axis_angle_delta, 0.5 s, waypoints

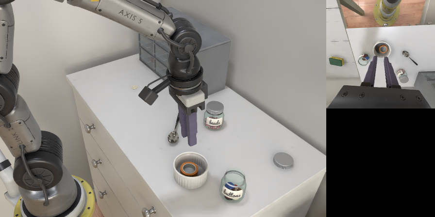R 251 -185 149, 9 -5 -99, 45 90 0, 20. Camera -191 -468 635, 61 49 -62, 62 -78 -1

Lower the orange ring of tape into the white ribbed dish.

done
